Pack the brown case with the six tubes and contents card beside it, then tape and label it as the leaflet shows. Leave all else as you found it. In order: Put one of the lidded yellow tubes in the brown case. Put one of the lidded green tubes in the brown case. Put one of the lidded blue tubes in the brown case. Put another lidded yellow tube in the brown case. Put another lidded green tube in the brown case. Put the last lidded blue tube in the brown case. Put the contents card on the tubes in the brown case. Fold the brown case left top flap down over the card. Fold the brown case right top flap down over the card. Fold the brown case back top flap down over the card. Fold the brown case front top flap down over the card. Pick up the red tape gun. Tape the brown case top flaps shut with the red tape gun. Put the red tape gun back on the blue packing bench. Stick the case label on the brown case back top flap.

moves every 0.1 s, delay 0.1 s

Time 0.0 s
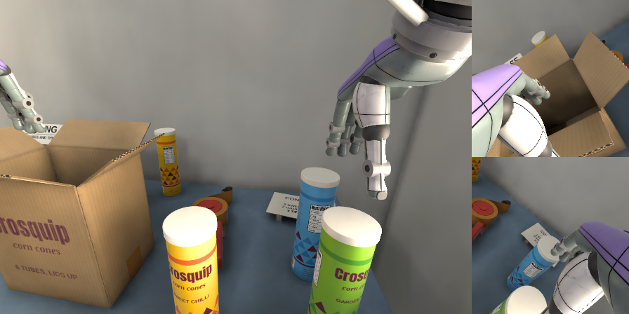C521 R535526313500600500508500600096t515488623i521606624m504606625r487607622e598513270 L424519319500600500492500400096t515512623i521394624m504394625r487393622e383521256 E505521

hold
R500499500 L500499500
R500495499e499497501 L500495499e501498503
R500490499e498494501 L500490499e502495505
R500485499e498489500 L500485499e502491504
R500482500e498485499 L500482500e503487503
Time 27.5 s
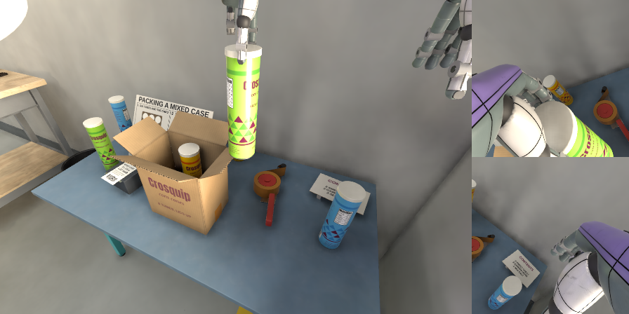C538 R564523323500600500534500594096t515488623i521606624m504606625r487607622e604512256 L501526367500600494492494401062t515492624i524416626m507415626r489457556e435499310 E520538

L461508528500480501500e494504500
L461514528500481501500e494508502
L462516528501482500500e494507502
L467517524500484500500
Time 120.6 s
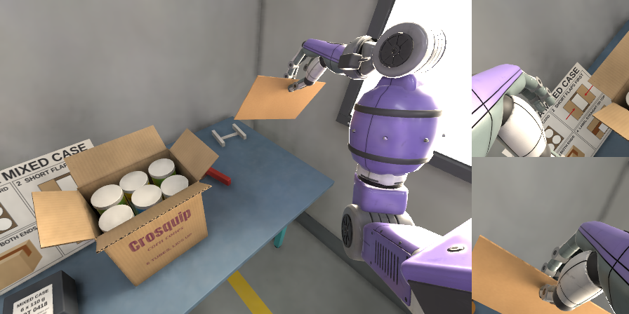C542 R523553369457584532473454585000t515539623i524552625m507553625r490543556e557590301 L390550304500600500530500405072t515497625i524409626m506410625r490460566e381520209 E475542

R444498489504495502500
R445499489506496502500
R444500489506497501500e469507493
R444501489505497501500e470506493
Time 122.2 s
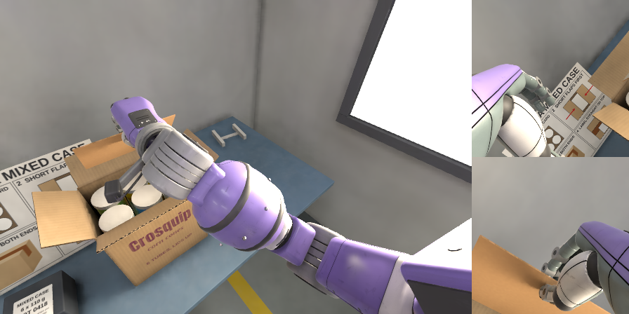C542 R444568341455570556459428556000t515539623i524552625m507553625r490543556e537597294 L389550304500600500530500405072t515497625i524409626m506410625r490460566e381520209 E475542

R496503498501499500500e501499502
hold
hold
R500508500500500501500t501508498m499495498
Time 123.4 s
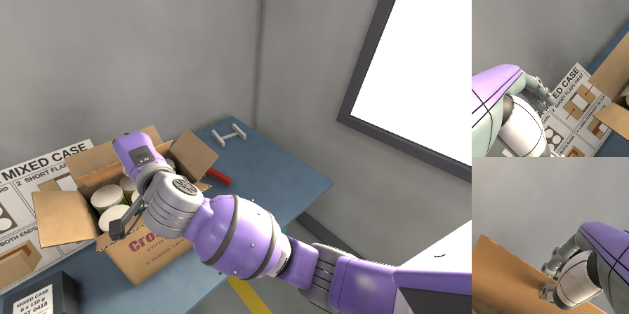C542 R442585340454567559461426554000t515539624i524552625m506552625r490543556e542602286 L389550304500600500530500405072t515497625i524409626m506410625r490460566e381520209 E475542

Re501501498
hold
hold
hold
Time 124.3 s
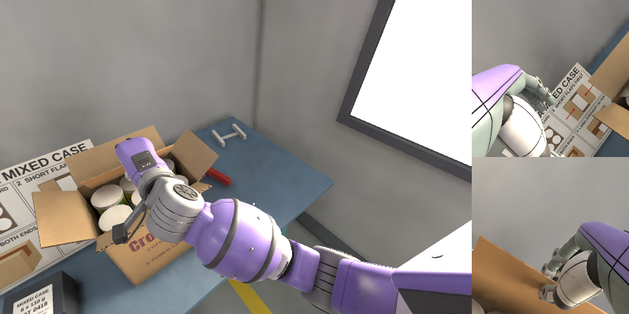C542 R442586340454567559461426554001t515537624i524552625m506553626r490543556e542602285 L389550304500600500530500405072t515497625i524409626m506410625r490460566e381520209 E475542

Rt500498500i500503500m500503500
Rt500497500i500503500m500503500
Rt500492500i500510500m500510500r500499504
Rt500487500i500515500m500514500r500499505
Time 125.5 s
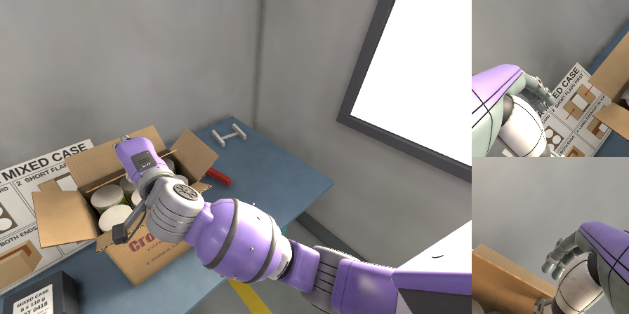C542 R442586340455568558460427555035t515521624i524571625m506571626r490540566e542602286 L389550304500600500530500405072t515497625i524409626m506410625r490460566e381520209 E475542

R501496498489498490500
R501497498487497488500
R503502495487497488500
R506509492487498489500
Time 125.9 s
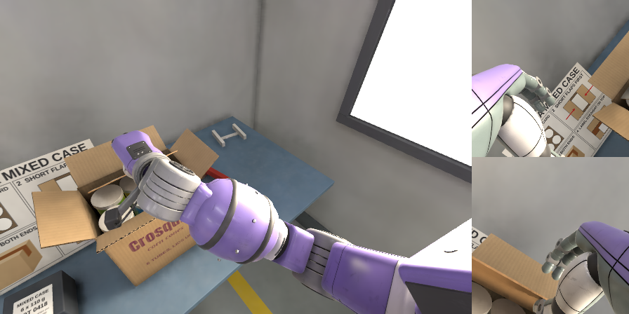C542 R443586339465583543448444565035t515521624i524571625m506571626r490540566e538597293 L389550304500600500530500405072t515497625i524409626m506410625r490460566e381520209 E475542

R508517489487500489500e497495506
R508520489487500490500
R508522491487500490500
R507523492487500489500t500501500e496497505
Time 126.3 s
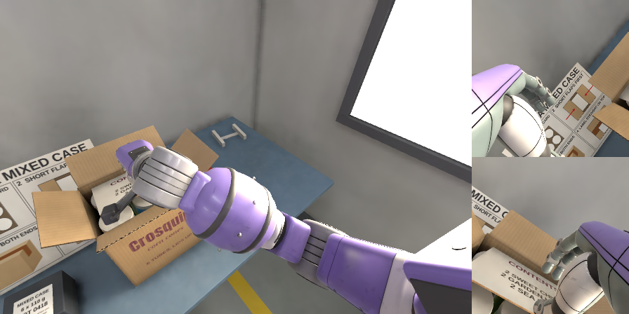C542 R448596333479595525440468574035t515521624i524571625m506571626r490540566e537596294 L389550304500600500530500405072t515497625i524409626m506410625r490460566e381520209 E475542

R506518492489500491500e497495507
R506510492493500494500e500497504
R507498492497500497500t500501500e501498502
R508487490
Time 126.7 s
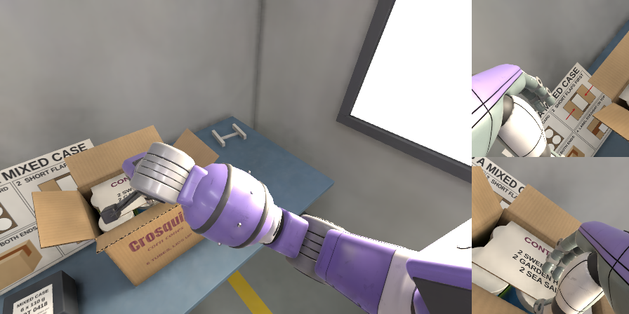C542 R451598329487598516438479576034t515522624i524571625m506571626r490540566e537595296 L389550304500600500530500405072t515497625i524409626m506410625r490460566e381520209 E475542

R508475491e498492510
R505465493e492485516
R503464496
R502470498e489484514
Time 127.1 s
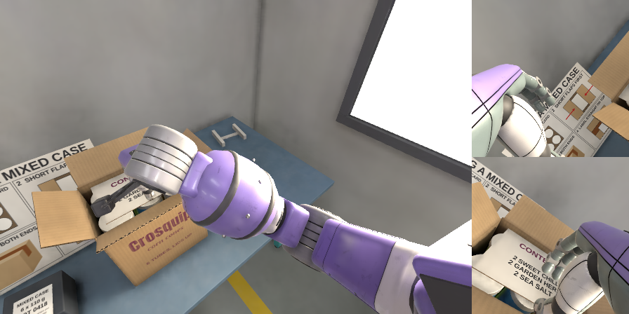C542 R453585327487598516438479576033t515523624i524571625m506571626r490540566e534590301 L389550304500600500530500405072t515497625i524409626m506410625r490460566e381520209 E475542

R501481499e494487512
R500491500e498492507
hold
hold
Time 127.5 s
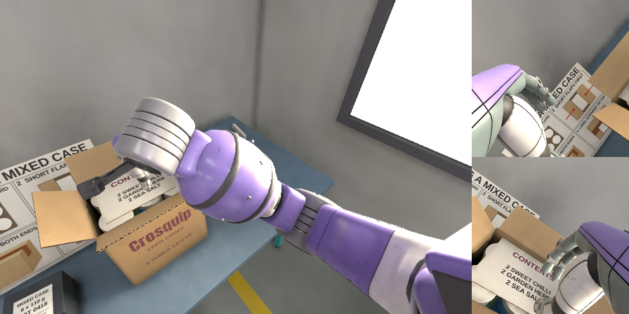C542 R453581327487598516438479576033t515523624i524571625m506571626r490540566e533587304 L389550304500600500530500405072t515497625i524409626m506410625r490460566e381520209 E475542

hold
Lt500501500i500498499m500499500
Lt500510499i499487496m500493498r500500506
Lt498524494i498474490m499479494r498491529
Lt498532487i497468485m498469488r496453548
Lt500528484i498475486m498471487r494424537
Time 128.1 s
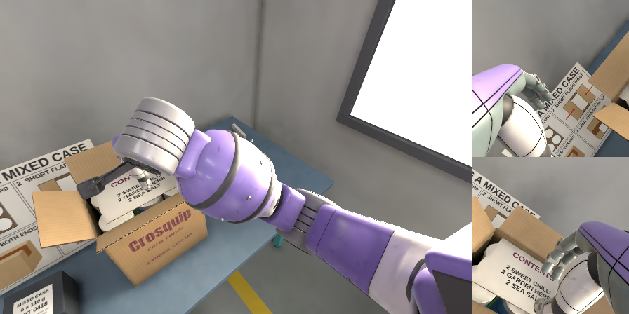C542 R453581327487598516438479576033t515523624i524571625m506571626r490540566e533587304 L389550304500600500530500405096t514513622i523391619m506396622r490457585e381520209 E475542

Lt500516488i499485491r498422509
Lt502507493m499490493r502457493
Lt501503496i500498498r503483493
Lt501501498m500497498r502492495
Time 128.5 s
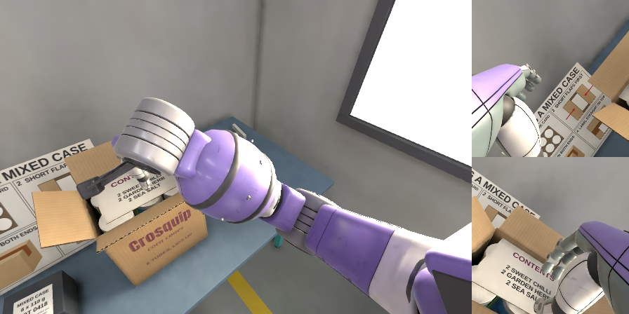C542 R453581327487598516438479576033t515523624i524571625m506571626r490540566e533587304 L389550304500600500530500405096t515536607i521370608m504371609r487376608e381520209 E475542

Rt500498501i500504501m500501500
Rt500485502i500519500m500511500r500500506 Lr500496497
Rt497465498i499536495m500528498r498509529
Rt498453488i497549484m499545491r496547548
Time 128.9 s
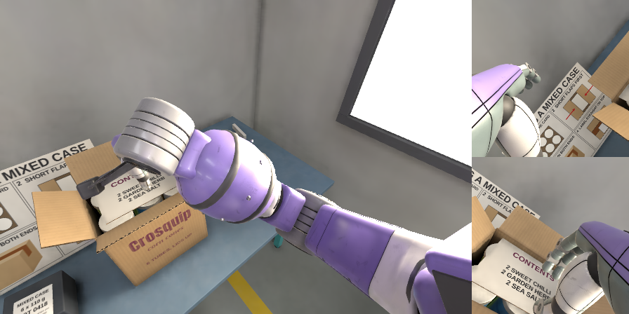C542 R453581327487598516438479576064t514507626i524589625m506583626r490540575e533587304 L389550304500600500530500405096t515536606i521371607m504370608r488370605e381520209 E475542

Rt498458482m498546483r494581534
Rt499474484i498524486r497579509
Rt502488490m498516490r502542493
Rr503517492
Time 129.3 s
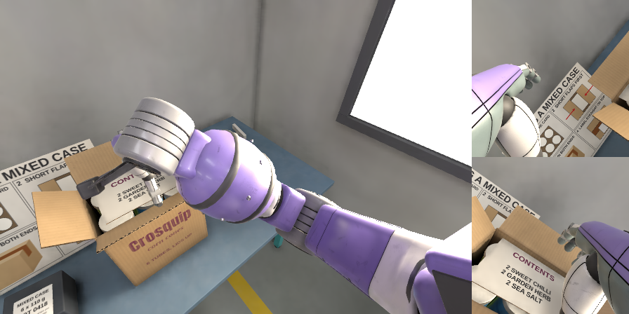C542 R453581327487598516438479576096t513466609i521629608m504628609r486624609e533587304 L389550304500600500530500405096t515536606i521371607m504370608r488369604e381520209 E475542

Rr502507496
R504499505499499501500t501507506i500493505m500494505r500497504 L501506501500502499500t500495505i500505505m500506505r500505505
R510497513498498502500t500512510i500487510m500488510r500489509 L503516503500505498500t500489509i500511509m500511509r500511509
R518496524497497502500t500512509i500488510m500488510r500488510 L505530504501508496500t500489509i500511509m500512510r500512510
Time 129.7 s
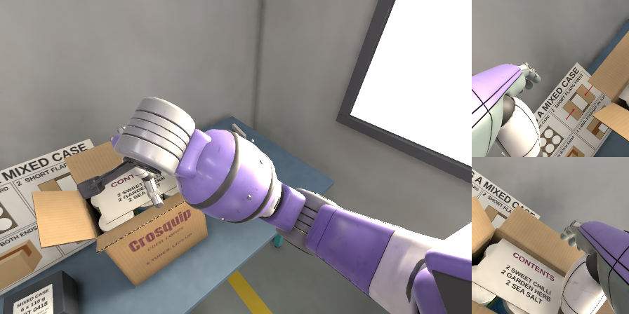C542 R454581328486598515438479576096t515467610i521626610m504627611r487627608e535587305 L390552304500600500528500404096t515534608i521373609m504373611r488372607e381521209 E475542

R525495534496495503500t500509506i500489509m500488509r500488508 L507542504502512495500t500492507i500512509m500512509r500513509
R530496540495495504500i500488508m500487508r500487508 L506550501504513494500t500494504i500511508m500512508r500512508
R533497543494495503500t500503501i500485507m500487506r500487505 L505554495507513493500i500512507m500513506r500513507
R533499544494495502500t500503502i500483505m500487504r500488503 L503552491509512493500t500496502i500513506m500513504r500512504
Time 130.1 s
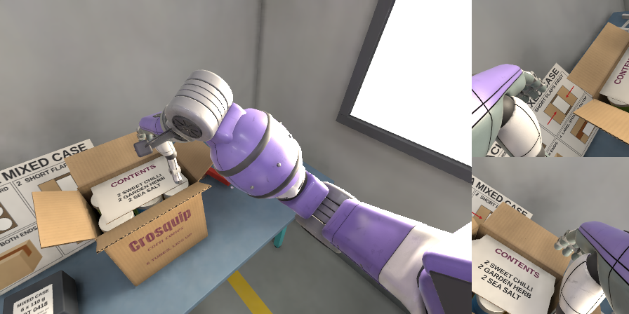C542 R466579344481598507433482572096t515479618i521608623m504609624r487608621e547585307 L393572305509599504510503401096t515522618i521389622m504390624r488390620e380529205 E475542

R532500545494495502500t500505502i500487502m500488501r500489501 L501549490510511494500t500495503i500514504m500512502r500512502
R532505545493496501500t500508504m500488500r500488500 L501544493508508496500t500493505i500510502m500511501r500512500
R531509544492497498500t500507504i500495500m500496500r500495500 L502539497t500492504m500510500r500510500e500507496
R529513541492498497500t500510504i500496500m500495500r500495500 L503532500t500490504i500503500m500504500r500504500
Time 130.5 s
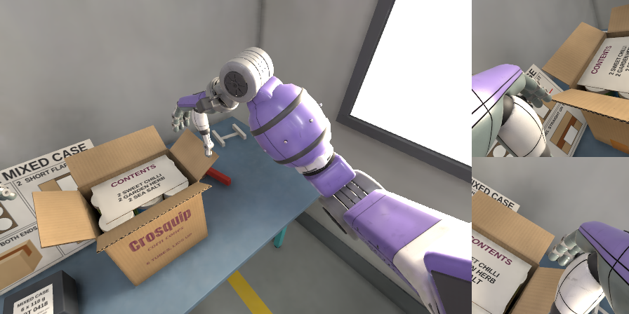C542 R477581360480598497429488569095t515485621i521595625m504595625r487595622e554579311 L394589303516598513499513401096t515515622i521403626m504403626r488404622e380535199 E475542

R525516537492499497500t500510502 L503526502t500488503i500504500m500503500r500502500
R517520527495500498500t500510501 L502518501t500489501
R508527514498500498500t500505500 L501509501t500490500i500503500
R502529503t500505500m500499500 Lt500492501i500505500m500504499
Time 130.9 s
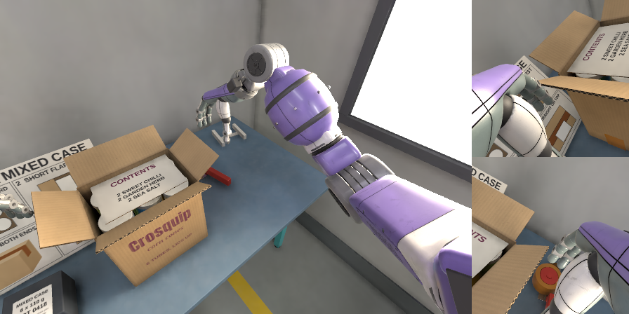C542 R486587373483598487428497569080t515497624i521592625m504592625r487592622e555576313 L395598303516598513499513401079t515502625i521407626m504408626r488407622e380536201 E475542

R499526499i500498500m500499500 Lt500501500i500501500m500501500
R498518498t500511501i500493501m500496500 Lt500495500i500501500m500501500
Rt500501500i500499500m500499500 Lt501482499i500507500m500504500
Rt500500499i500502500m500501500 Lt500500499i500499500m500499500
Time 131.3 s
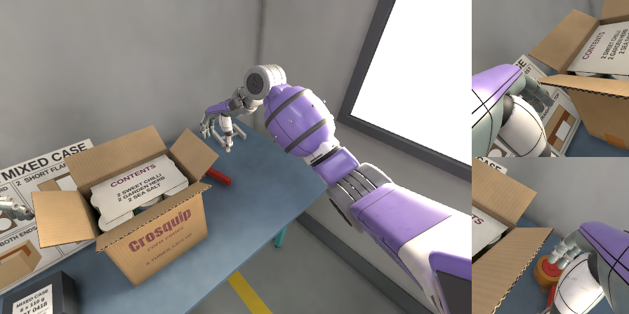C542 R486597373484598487428498569070t515504625i521588626m504590625r488592622e556579311 L395598303516598513499513401072t515496625i521410626m504409625r488407622e380536201 E475542

Rt500497499
hold
hold
R492500494 L508500506
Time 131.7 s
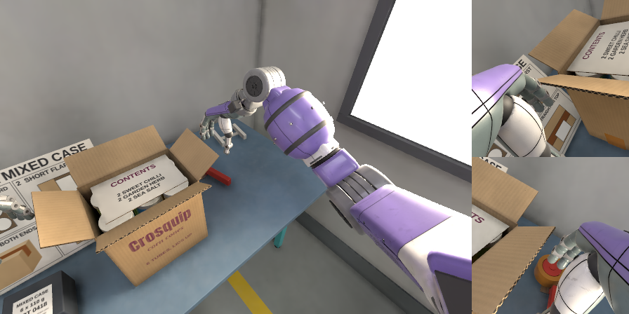C542 R486597372484598487428497569074t515502624i521591625m504592625r488592622e556579311 L395598303516598513499513401073t515497624i521409626m504409625r488407622e380536201 E475542

R483499487 L516499513
R478492483 L521492517
R479484483 L522484517
R477480481 L524480518i500499499
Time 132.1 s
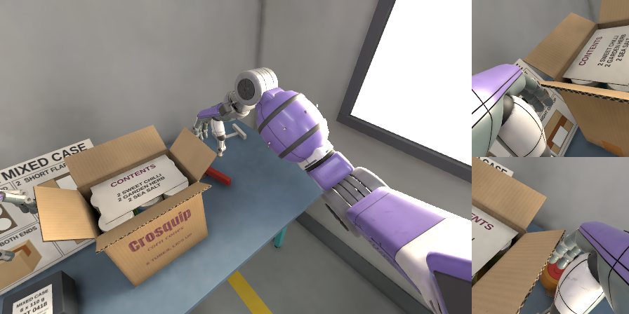C542 R480595367484598487428497569074t515502624i520591625m504592625r487592622e552580311 L401596308516598513499513401074t515498624i521409626m504408625r488407622e380535207 E475542

R475483479 L525482520
R472488478502500498500 L527487522498500503500
R472496478504500495500 L528495522496500505500i501498500e504492535
R472505478505499493500i501501500 L528502523495500507500
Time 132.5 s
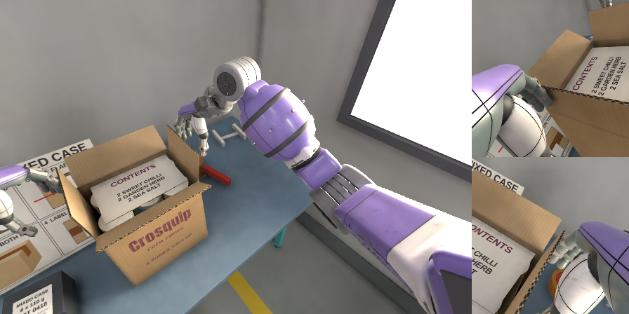C542 R469589359486598489428498569074t515502624i520591625m504592625r487592622e545580311 L412590316514598511499511401074t515498624i520410625m504408625r488407622e381533219 E475542

R473513478506499493500 L527510523495500507500i501497500
R476522481506499493500i502501500 L524521519494500507500i501496500
R480526484505499493500 L520526515494501507500i502495500
R487527489503499495500i503502500 L514527510496501506500i502495500
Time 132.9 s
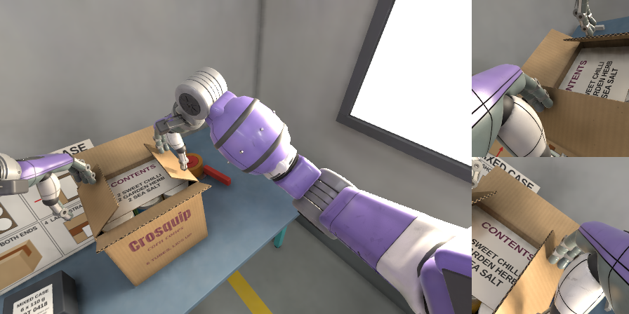C542 R459595351496600497428499569074t515502624i520591625m504592625r487592622e539582309 L421595325504600503499503400073t515498624i520410625m504408625r488407622e385534235 E475542

R493523494502499497500 L507522506i502496499
R502507501 L501506501499500501500
R508489506 L498488498i499500500
R515472512i499499500 L495472496i499502500e497483493
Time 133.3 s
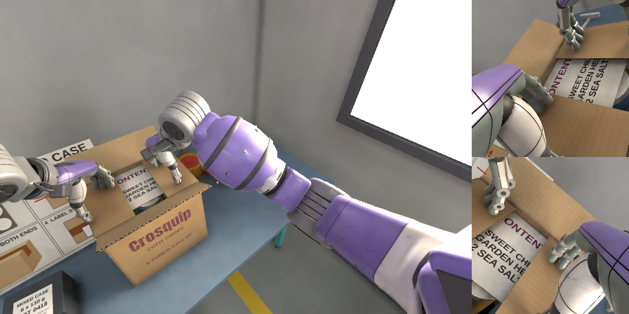C542 R458599350500600500427500569075t515502624i523593625m504592625r487592622e539583308 L424599326500600500498500400076t515498624i522406625m504408625r488407622e386535238 E475542

R518463515i498498500 L493463495i499503501
R519460516 L493460495
R518463515 L495463495
R515469512 L495469496
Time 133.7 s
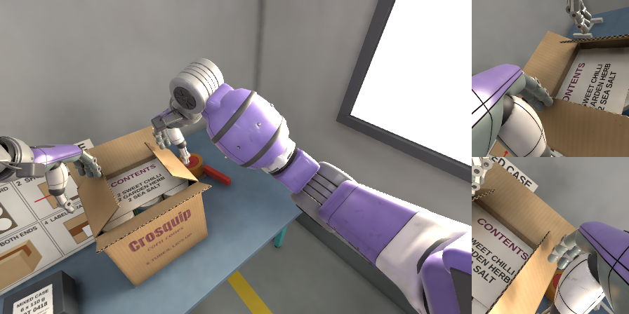C542 R466583356500600500427500568075t515502624i521591625m504592625r487592622e541576314 L421583324500600500498500400075t515498624i521409626m504408625r488407622e385528234 E475542

R510478508 L497478497
R505489504 L498489499
R502496502
hold
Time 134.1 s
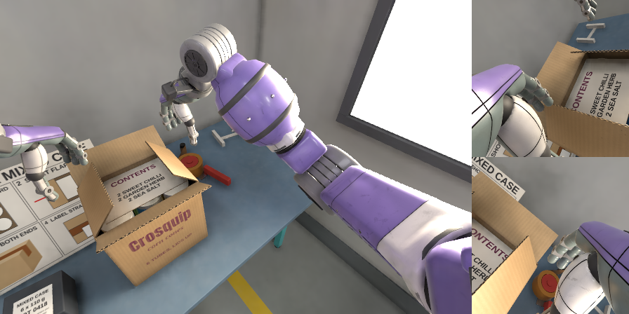C542 R468578358500600500427500568075t515502624i521591625m504592625r487592622e541572316 L420577323500600500498500400075t515498624i521409626m504408625r488407622e384526232 E475542

hold
R498489501505501504500 L510503501505505499500t500502500i500497500m500498500r500498500
R495478501510502508500 L520506501510510498500t500508500i500492500m500492500r500493500
R494471501513502511500 L525507500513513498500t500513499i500487499m500487500r500491500e497509492
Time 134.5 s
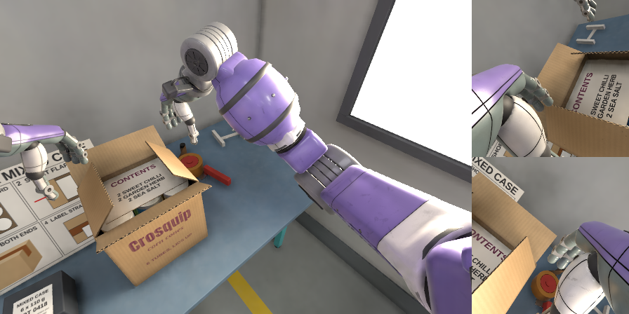C542 R468575359496600505428494569075t515502624i521591625m504592625r487592622e542572316 L423578324501600505494505400077t515499624i521407626m504407625r488406622e384528231 E475542

R493469502514502512500 L526507501514514497500t500516497i500485496m500483498r500484497
R493468503515502513500 L525507504513515498500t500516494i500484493m500483494r500484495
R493470502515502513500 L521507508510515499500t502516491i500485491m500484490r500483492
R493469502515502513500 L515504514505517501500t500517490i500480486m500486490r500485491
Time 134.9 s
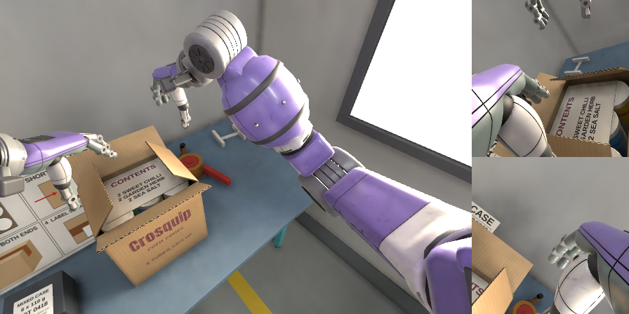C542 R464562361480595525433468567075t515502624i521591625m504592625r487592622e543574315 L433581326506597522474523406096t515518620i521390623m504387622r488388618e383532230 E475542

R493468503515502512500 L510502518500518503500t499515488i500484488m500486489r500485489
R492469503515502512500 L506499522497518505500t499510491i500489490m500489492r500489491
R492470502515502513500 L503498524496518506500r500493494
R492471502515502513500 L500498525494518505500
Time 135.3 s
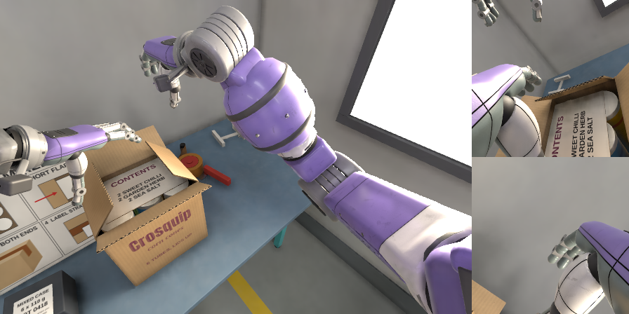C542 R461548363465582545443443559075t515502624i521591625m504592625r487592622e543576314 L437582334507598520450521416096t515536608i521371608m504371609r488371606e387530241 E475542

R492470501515502513500 L498498526492518505500
R493473500515503512500 L497499525490518505500
R494476497515502512500 L497501522491516505500
R494478493516502513500 L498509518493513503500
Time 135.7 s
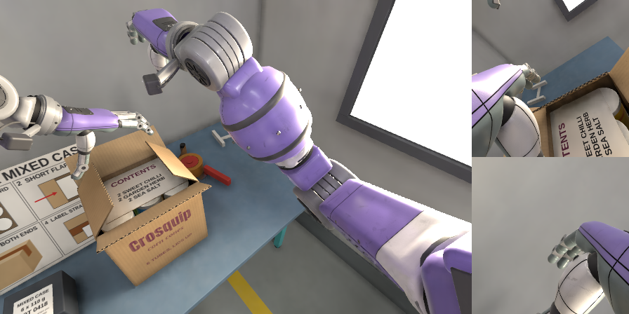C542 R457534363452560564459420545075t515502624i521591625m504592625r487592622e540579311 L436581344503600505427505432096t515536607i521370607m504369608r488369605e397532256 E475542

R494481491516502512500e494515488 L498518514496508502500
R493483487514498509500 L498528507
R494485484512494505500 L499531503e504512504
R496487481511489501500 L499531500500500501500
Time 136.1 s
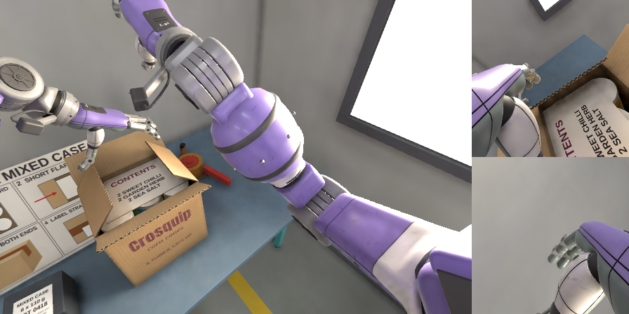C542 R454526359445542573469409529075t515502624i521591625m504592625r487592622e539584308 L436589348502600501422502437096t515536607i521370607m504369608r488369605e403537262 E475542

R497489477510485497500 L500529500
R498492473509484495500 L500527500
R497496468509483494500 L500527500
R497499465509483494500 L499526500m500501500
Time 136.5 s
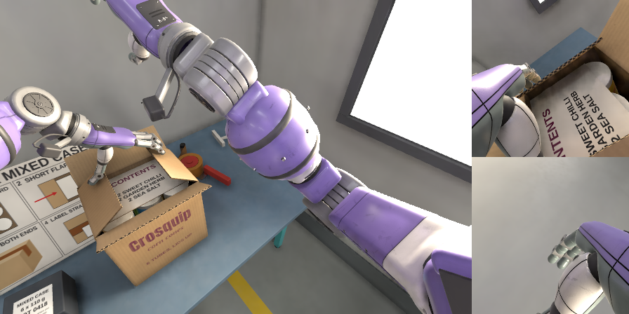C542 R452522349433534566462408509075t515502624i521591625m504592625r487592622e550579312 L436601348501600501422501437096t515536606i521370607m504368608r488369605e404543263 E475542

R498501464509483494500 L499524499
R499502463509483493500 L499517499i500501501m500502501
R498502463509483493500 L499511499m500503502
R498502462509483493500
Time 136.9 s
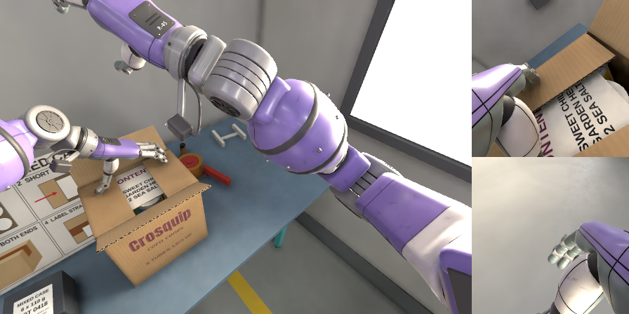C542 R451522331421532552454413483075t515502624i521591625m504592625r487592622e561571315 L436607348501600501422502437096t515537606i521370607m504368606r488369605e405546264 E475542

R498503464508483494500 Lm500503503
R500505467508483494500
R502507470509482493500 Lm500504504
R504511474509482493500
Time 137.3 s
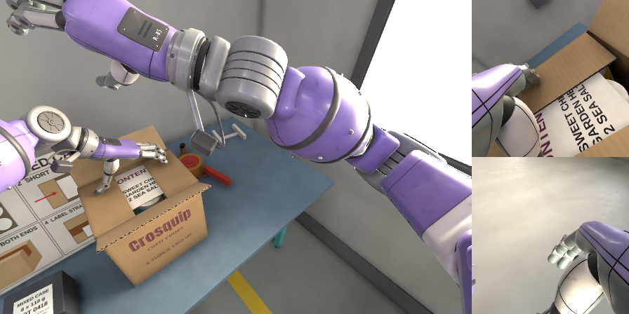C542 R451524318414534538453419464075t515502624i521591625m504592625r487592622e571558318 L436607348501600501422502437096t515537606i521370607m504368607r488369605e405546264 E475542

R507513479508484493500 Lt500499500
R511518482505490489500
R514523485502497484500
R518531488501500481500e521460492 Lt500499501m499505504
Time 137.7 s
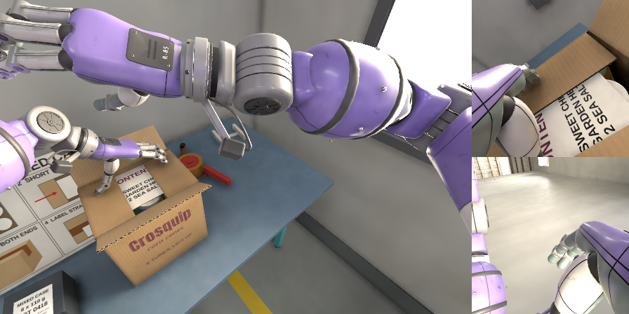C542 R455532307414544526449431448075t515502624i521591625m504592625r487592622e581539318 L436607348502600502422502437096t515537605i521370607m504369607r488369605e404546263 E475542

R522537493501500480500e522457488
R525540499500501480500e520461486
R526543502500501480500 Lt500499502
R527547503500501479500
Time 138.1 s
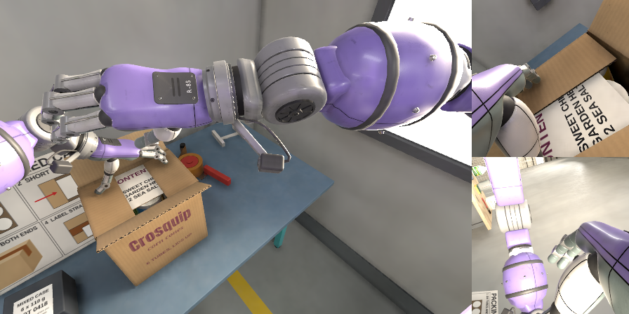C542 R466549306430566527432448448075t515502624i521591625m504592625r487592622e589525313 L436607348502600502422503437096t515537605i521370607m504369608r488369605e404546263 E475542

R528546503501501479500 Lm500505503
R527546503501501479500
R527546504501501479500 Lm500506503
R527547504500501479500 Lt500498501
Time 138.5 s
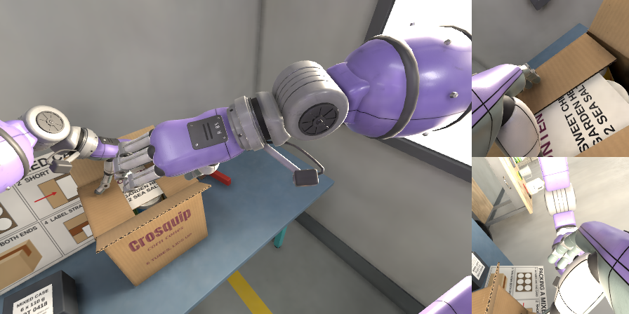C542 R477566307449581529420468449075t515502624i521591625m504592625r487592622e593525310 L436606348502600502422502437096t515537606i521370607m504369608r488369605e404546263 E475542

R526546504500502480500e500502500
R520542505501502484500e495501503 Lt500498502
R514540505501501487500
R505537505 Lm500506504
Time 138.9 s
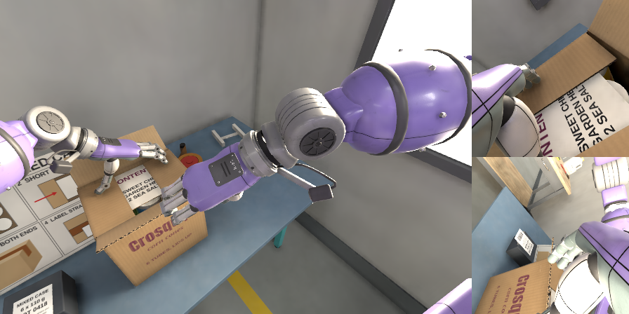C542 R488587308473591531414491450075t515502624i521591625m504592625r487592622e593526310 L436606348502600502422503437096t515537605i521370607m504369608r488369605e404546263 E475542

R499534505
R497529505 Lm500507504
R497524504
R498514503
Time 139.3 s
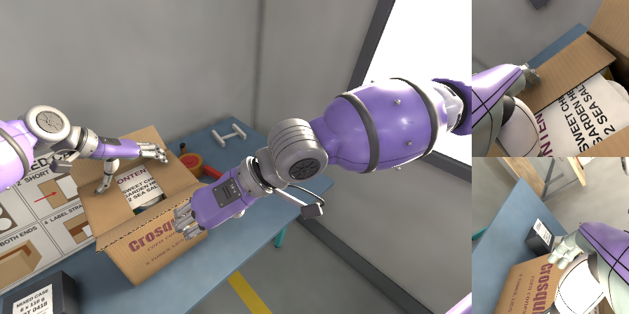C542 R488599310475592531414493450075t515502624i521591625m504592625r487592622e589532313 L436606348501600502422502437096t515537606i521370607m504369608r488369605e404546263 E475542

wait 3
Lm500508504
hold
R499500502 Lt500497503
hold
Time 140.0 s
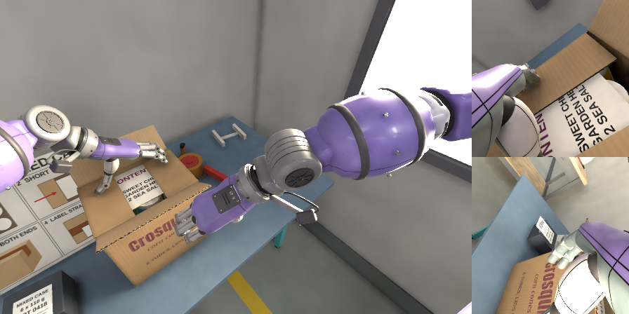C542 R488600310475592531414493450075t515502624i521591625m504592625r487592622e589532313 L436606348501600502422502437096t515537606i521370607m504369608r488369605e404546263 E475542

hold
hold
R493498508 Lm500508505
R487495516
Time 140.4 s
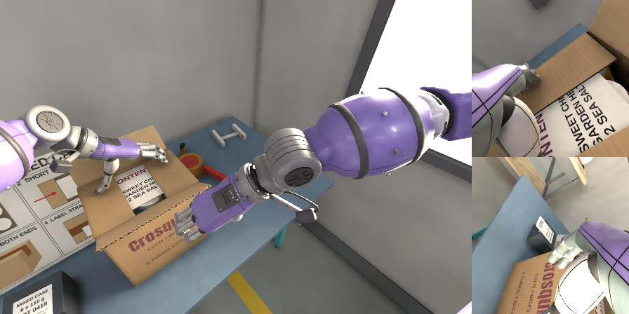C542 R487600312475592531414493450075t515502624i521591625m504592625r487592622e588532314 L436606348501600502422502437096t515537606i521370607m504369608r488369605e404546263 E475542

R483489520
R484484520e486486507
R483481521
R482484522 Lm500509505
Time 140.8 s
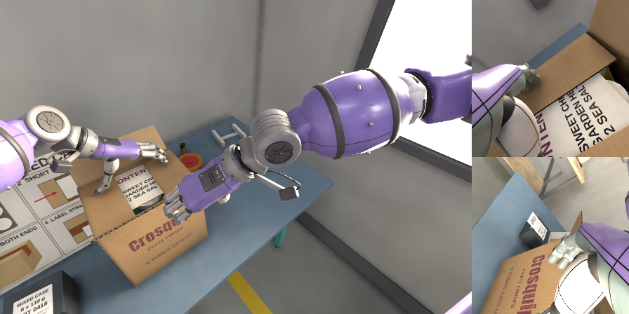C542 R480595320474592531414493450075t515502624i521591625m504592625r488592622e581527318 L436607349501600502422502437096t515537606i521370607m504369608r488369605e405546264 E475542

R481489524500500499500 Lm500509504
R480492526501500498500
R479497526504501495500
R479501526507501492500r498501500e465488511
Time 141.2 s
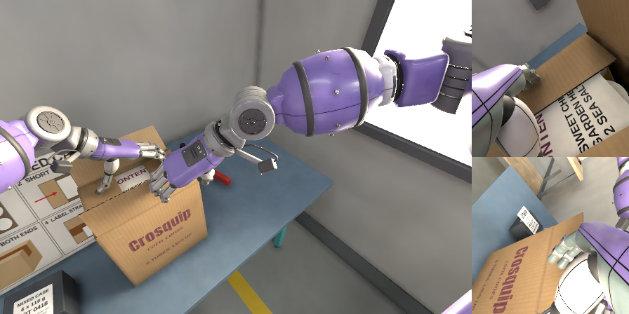C542 R472591330478592533414497449075t515502624i521591625m504592625r489592621e572525321 L436607349501600502422502437096t515537606i521370607m504370608r488369605e404546264 E475542

R479506525508501490500e463487510
R481511523508501491500r497501500e464492508 Lt501497502
R484514519505501494500 Lm501508504
R488515516503500497500
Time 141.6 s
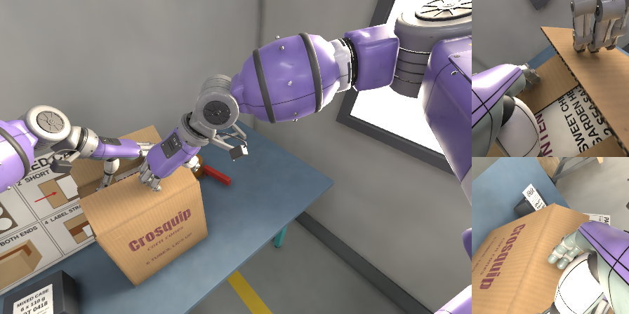C542 R465594338488590542414512450074t515502624i521591625m505591625r487592621e559522325 L436607349501600502422502437096t515536606i521370607m504370608r488369605e404546264 E475542

R494511510
R498507506501501499500i499501500r501500500
hold
R500505503
